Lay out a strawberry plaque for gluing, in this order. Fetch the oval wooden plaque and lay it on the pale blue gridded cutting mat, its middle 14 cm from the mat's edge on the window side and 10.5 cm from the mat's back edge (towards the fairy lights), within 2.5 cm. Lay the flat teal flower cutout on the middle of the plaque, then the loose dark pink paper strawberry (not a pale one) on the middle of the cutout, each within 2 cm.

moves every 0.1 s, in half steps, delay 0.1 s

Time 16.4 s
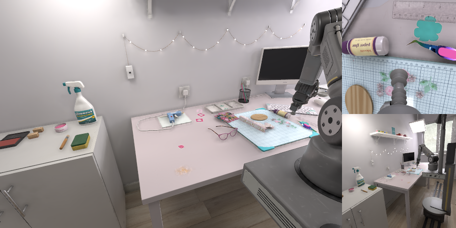C526 R677610447517594531551518416040e630500386

R567508468500514500500
R544504480502510499500
R522502491
hold
hold
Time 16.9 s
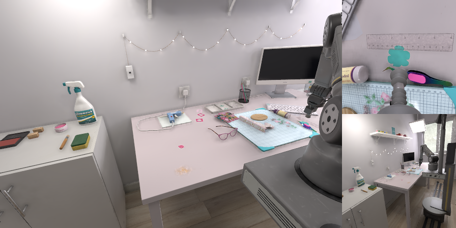C526 R688611442520593530545519412040e636502384

hold
R501506502495500503500
R504514507489500505500
R505526513485500510500
R507532514482500514500
R507534514480500513500
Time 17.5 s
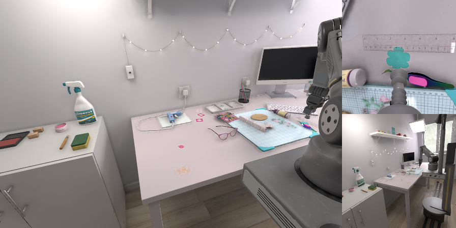C526 R689616444514597521544513411040e635510390

R507534514481500512500
R505530511487500509500
R503526505492502506500
R501524502
R500522500
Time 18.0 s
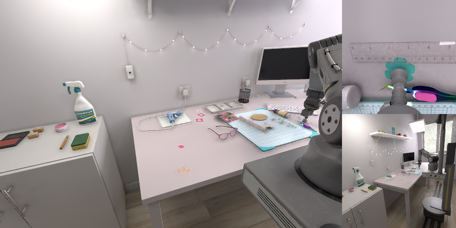C526 R690624447506599509542505410040e638522395

R500512500
hold
hold
R500502500500500500460
hold
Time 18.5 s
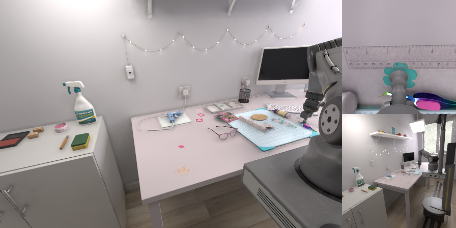C526 R690626447506599509542506410040e638523395

hold
R499502498
hold
hold
hold
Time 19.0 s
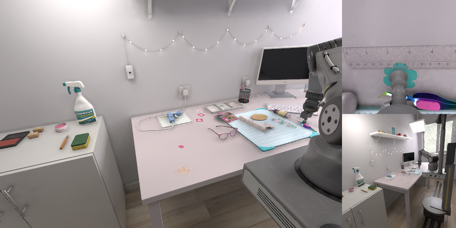C526 R690626447505599508542505410000e638523395

hold
R500482500506500495500
R498462501513500491500
R490438503519500488500
R478424509524500485500
R455428517523498488500
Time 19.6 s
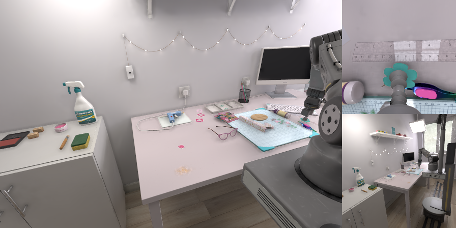C526 R689616447513597520543512410000e634509390

R438446523519498493500
R442470523510500497500
R455488517504500500500
R478498509
R493500504
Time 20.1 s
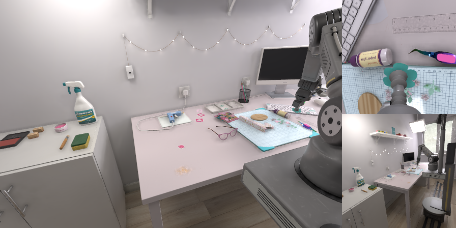C526 R675606452517593531544521413000e626500387

hold
hold
R485502506501500502500
R466504513
R443506520500500504500
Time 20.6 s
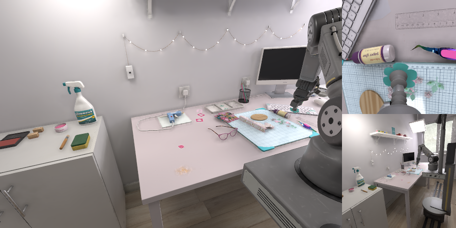C526 R673606453516593532544522413000e624500388

R426508527501498506500
R413508531503498505500
R408510531503498505500
R409512533499498507500
R413514531497500508500
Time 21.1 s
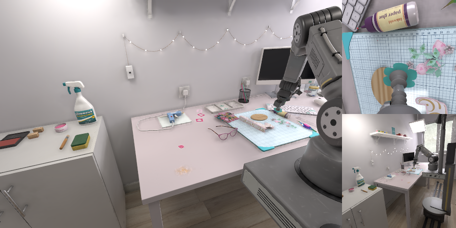C526 R651608461511594533544525414000e613501391

R423522529488500508500
R438530523480500510500
R464536514473500509500
R488536504471500508500
R498532501476500506500
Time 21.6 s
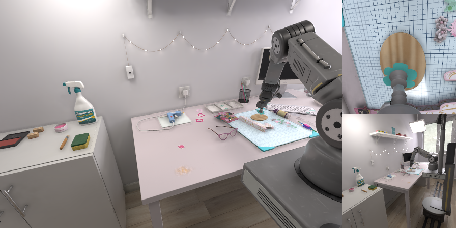C526 R635616467503599517542514410000e604513399

R502528499481500503500
R500526500
R500524500498500501530e497522508
R499514498
R500506500
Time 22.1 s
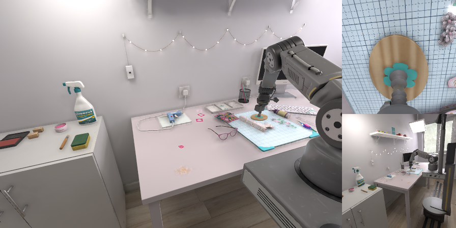C526 R635623467501600505542505409000e604521401

hold
hold
hold
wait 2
R502490499506500499500
R499474498514500497500
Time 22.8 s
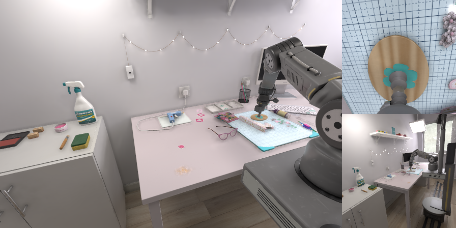C526 R635623467501600506542505409040e604520401

R495454496522500495500
R486440494529500494500
R463440481529500496500
R441448469524498499500
R424468461514498502500
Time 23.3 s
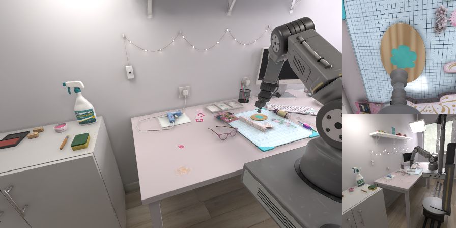C526 R629609464504596529543524413040e601500390

R414488455505500504500
R408500453499500507500
R407502451497498508500
R408504453496498506500
R406504452495498507500
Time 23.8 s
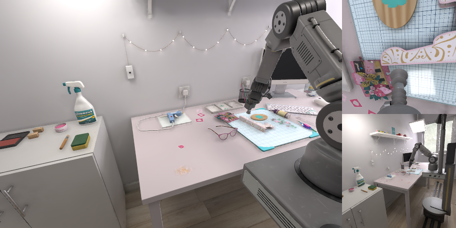C526 R605607451499595532543529414040e592491382

R407504451496500509500
R410504452497500508500
R408504453496498506500
R406504454496498506500
R407504451497498508500
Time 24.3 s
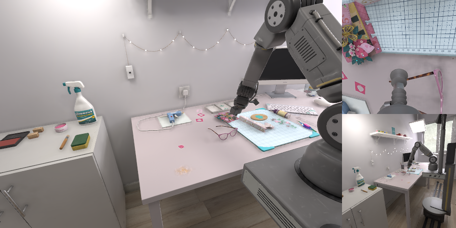C526 R576608437492595529541529414040e582487375

R409504450497500508500
R408502453497500508500
R406502454497498508500
R408504453495498507500
R410504452495498507500
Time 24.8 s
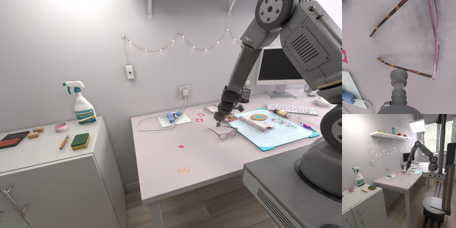C526 R553609425485595526540530414040e571487368

R408504453497498508500
R407502451497500508500
R407502451496500506500
R408504453496498506500
R411504454497498508500
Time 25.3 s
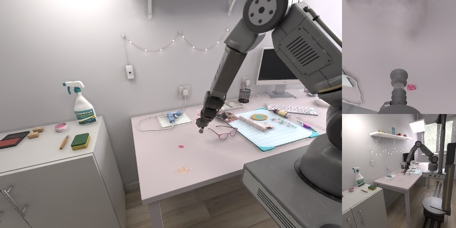C526 R527610411479595523539530413040e559489359

R417502457499498507500
R437502465498500505500
R457502477
R478500489499500503500
hold
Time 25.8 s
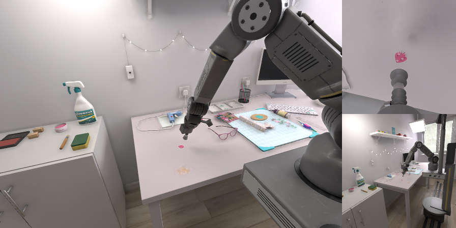C526 R509610402474594521538530413040e552491353

hold
hold
R496508502495500496500
R496516505493500490500
R493526508488498486500
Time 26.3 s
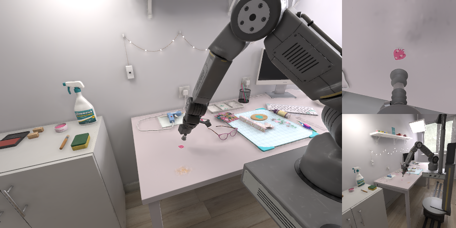C526 R509612402476595519539527412040e548493351

R491532509484498481500
R489536510485500479500
R491536509485500480500
R495532507488500486500
R497528504493500490500
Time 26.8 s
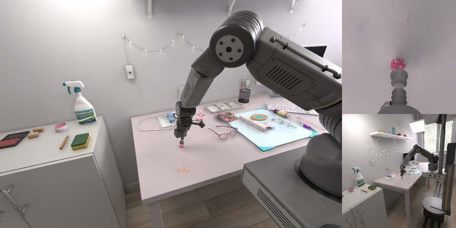C526 R507621405493600506542508410040e537507350

R498524501
R498522501
R501514502500500500500
hold
hold
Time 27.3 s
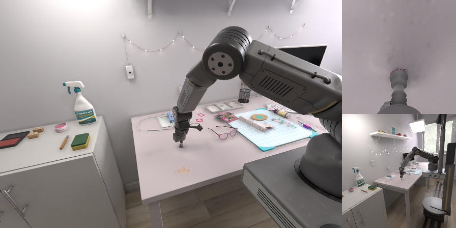C526 R507626405496600503543505410040e535511352

R500502500500500500460
hold
hold
hold
hold
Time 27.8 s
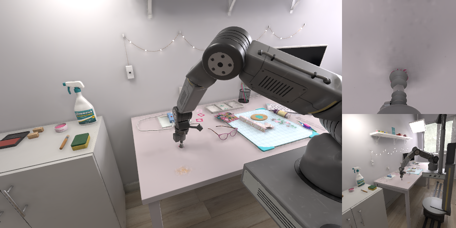C526 R507626405496600503543505410000e535511352

hold
hold
hold
R500484500505500504500
R502464499510500511500
R508438503516500519500
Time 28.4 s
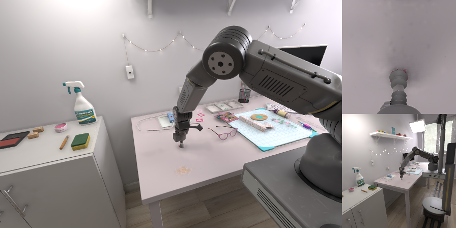C526 R507623405493600506542508410000e537507351

R519424511521500523500
R542430521519500519500
R560446530516500514500
R558468529510502506500
R542488521504502500500
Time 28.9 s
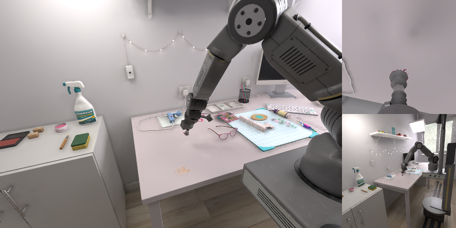C526 R517606410477595522539530413000e555489354

R522500511502500499500
hold
hold
hold
R518500509502500499500
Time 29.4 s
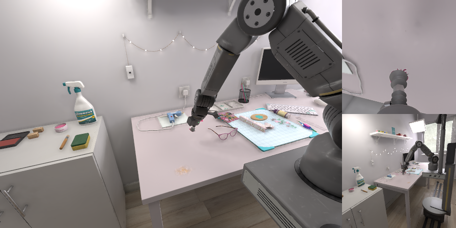C526 R521606412477595524539531413000e557488355

R541500519503500496500
R566500531502500495500
R585502542501502493500
R596502547501502493500e535496534
R599502548503500492500e538496534
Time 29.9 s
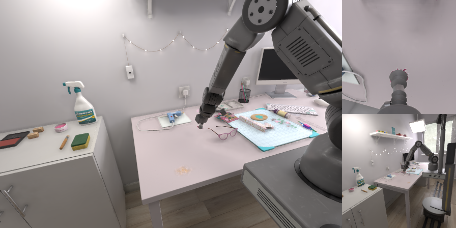C526 R537606420482595525539531413000e565487362

R599502548504500494500e541498535
R599502548504502494500e542500533
R599502548503502492500e542502533
R597500549503502492500
R597500549503502492500
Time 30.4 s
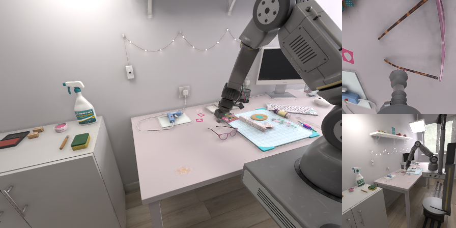C526 R568606435489595528541530414000e576487372

R599502548504502491500
R599502548503502492500
R597502549503502492500
R598502546503500492500
R598502546504500494500
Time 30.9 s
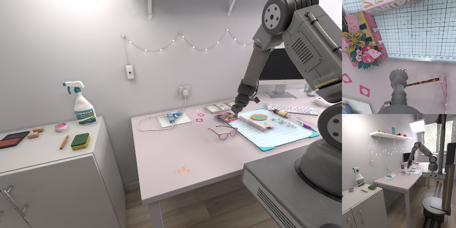C526 R592607447496595530542529414000e587490380

R599500548504502494500
R599502548504502491500
R597502549503502492500
R596504547501502493500
R593512545495500494500
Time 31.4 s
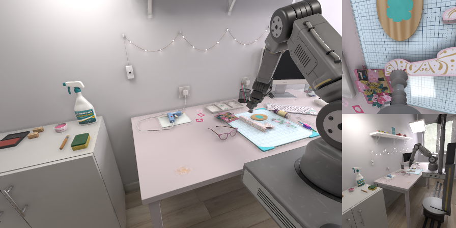C526 R620607460503594533543528414000e598498389

R584522540487500497500
R554536526476500501500
R524546512469500505500
R507544505471500506500
R503538501478500505500
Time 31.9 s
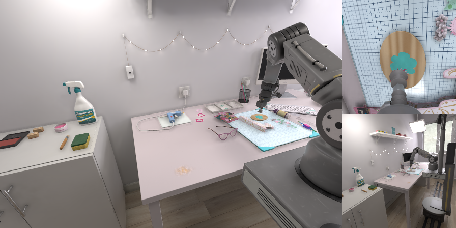C526 R635616467502599513543511410000e602516400

R499532498487500502500
R497528499496500500530
R498516501
hold
hold
